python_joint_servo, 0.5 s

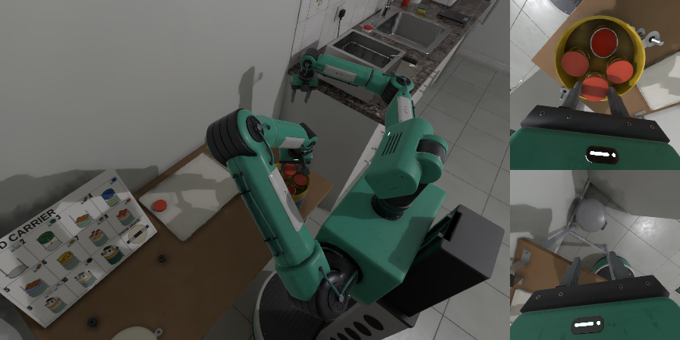R joints 101 66 -97 86 -86 93 -113, 607 -499 180, 1 0 -100, -73 -68 -1, 55. L joints 132 -3 -115 114 -65 47 54, 393 -126 185, 13 -14 -98, 74 68 0, 51. Torso joints 576. Base. Camera 93 538 1034, 36 -52 -78, -76 -65 8
right.servo_j([1.759, 1.150, -1.687, 1.507, -1.499, 1.622, -1.964])
right.gripper.move(0.055)
left.servo_j([2.306, -0.050, -2.010, 1.983, -1.138, 0.825, 0.948])
left.gripper.move(0.051)
torso.move(0.576)
base.move(0.000, 0.000, 0.000)

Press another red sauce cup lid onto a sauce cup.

left.servo_j([2.291, -0.069, -2.020, 1.953, -1.152, 0.816, 0.945])
left.gripper.move(0.031)
